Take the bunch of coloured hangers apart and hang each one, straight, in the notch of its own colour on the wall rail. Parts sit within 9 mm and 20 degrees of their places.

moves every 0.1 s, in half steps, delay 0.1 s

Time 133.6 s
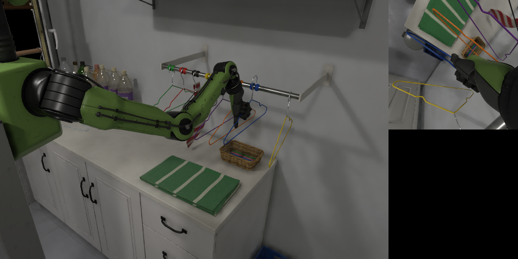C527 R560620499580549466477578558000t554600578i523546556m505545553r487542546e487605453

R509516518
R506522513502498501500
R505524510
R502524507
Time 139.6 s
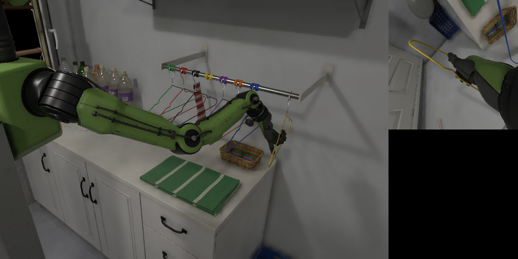C527 R590629477592522468498585552000t564596579i522557586m505558591r488555585e494607437

R499482502501500498500
R497482501
R495482502501502503500
R490484503502504505500
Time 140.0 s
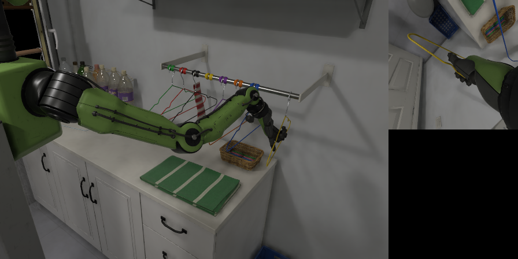C527 R590625477592522468498585553000t564596579i522557586m505558591r488555585e494607436

R485488505502506505500
R483490507502506505500
R487492508502504505500
R490496505503504503500
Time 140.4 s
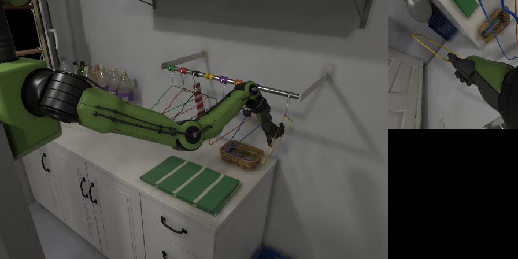C527 R587622479590526465497584554000t564596579i522557586m505558591r488555585e494605438

hold
R498500499
hold
hold
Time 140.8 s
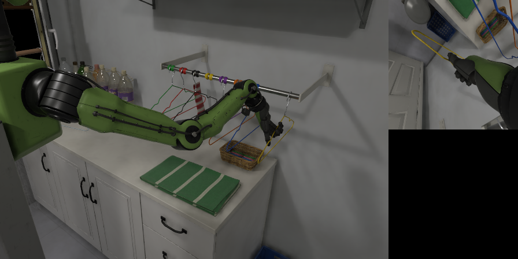C527 R586622479589527464497583555000t564596579i522557586m505558591r488555585e494605439

hold
R502502501499500502500i500494490m500494488r500494489
R504504501501502504500
R506504502500502506500i500495489m500494488r500494488
R508506503500502506500i500496491m500495490r500496490
